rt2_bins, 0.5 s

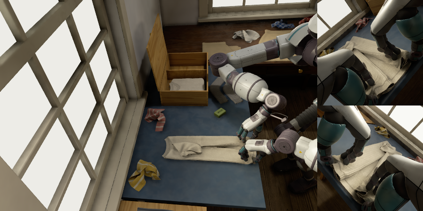R 563 93 22, 6 0 -100, 100 -4 6, 28, tips 22 33 153, 30 82 154, 6 80 154. L 614 212 24, 5 -4 -100, -73 68 -7, 24, tips 21 -36 153, 29 -80 155, 6 -80 155. Base. Camera 1153 883 1156, -12 -73 -67, -96 26 -11

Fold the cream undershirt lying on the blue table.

0 133 126 128 128 128 128 225 128 133 128 128 124 128 128 122 128 132 125 128 128 128 128 244 128 122 128 128 138 128 128 135 128 128 128 128
